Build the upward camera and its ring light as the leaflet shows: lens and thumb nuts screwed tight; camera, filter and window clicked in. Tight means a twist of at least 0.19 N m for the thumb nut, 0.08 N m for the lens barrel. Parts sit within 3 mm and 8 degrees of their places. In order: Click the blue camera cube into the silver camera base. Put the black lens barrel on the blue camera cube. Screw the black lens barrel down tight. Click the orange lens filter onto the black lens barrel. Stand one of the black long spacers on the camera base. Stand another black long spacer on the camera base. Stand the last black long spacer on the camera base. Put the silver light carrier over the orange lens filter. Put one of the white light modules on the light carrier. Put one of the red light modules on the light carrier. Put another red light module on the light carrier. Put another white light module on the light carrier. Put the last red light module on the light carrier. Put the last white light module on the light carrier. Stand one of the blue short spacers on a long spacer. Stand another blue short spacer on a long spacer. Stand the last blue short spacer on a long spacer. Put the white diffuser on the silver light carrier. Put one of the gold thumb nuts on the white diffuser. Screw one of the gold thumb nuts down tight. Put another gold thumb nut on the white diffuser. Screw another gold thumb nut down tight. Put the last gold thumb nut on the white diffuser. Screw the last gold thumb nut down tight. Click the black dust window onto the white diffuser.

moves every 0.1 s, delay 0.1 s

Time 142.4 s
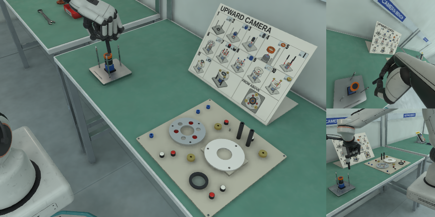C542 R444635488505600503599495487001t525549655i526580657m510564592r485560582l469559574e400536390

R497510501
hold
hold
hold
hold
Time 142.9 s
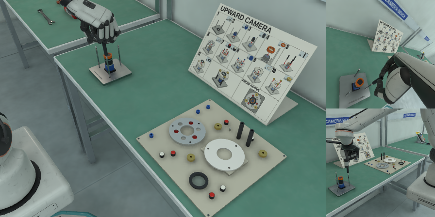C542 R443639488504600503599496487001t525549655i526580657m510564592r485560582l469559574e400536391

hold
R501499499
hold
R501499498
hold
hold
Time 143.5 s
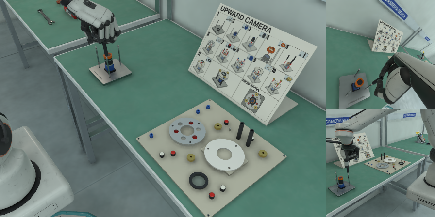C542 R443639488504600503599496487001t525549655i526580657m510564592r485560582l469559574e400536391

hold
R501500499501500502500
R501502499501500504500
R501504498
R500505499
R500503499
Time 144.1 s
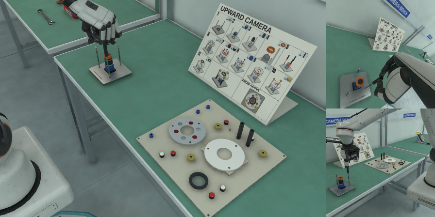C542 R443640488500600503599500487001t525549655i526580657m510564592r485560582l469559574e401536391

hold
hold
R500507498
R500517498
R500525499
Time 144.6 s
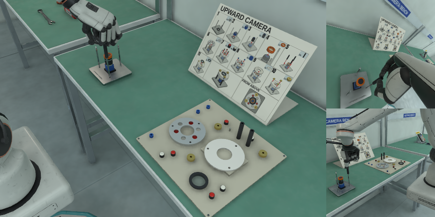C542 R443643488500600504599500487001t525549655i526580657m510564592r485560582l469559574e401537393

R500527499
R500528499
R500528498
R500527498
R500523499
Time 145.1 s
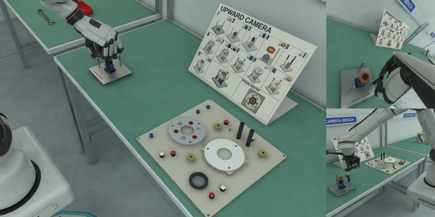C542 R443659488500600503599500487001t525549655i526580657m510564592r485560582l469559574e401541399

R500516499
R500510498
R500504499
hold
hold
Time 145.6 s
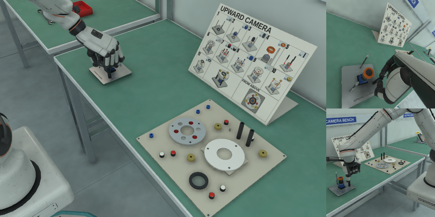C542 R443666488501600504599500487001t525549654i526580657m510564592r485560582l469559574e402543402

hold
Rt500502499i500499499
Rt499500500i500499500
Rt500499500i500501500
R500498498t500498500i500502500
R500494498t501497500i500502500
R500487499t500497500i499503500
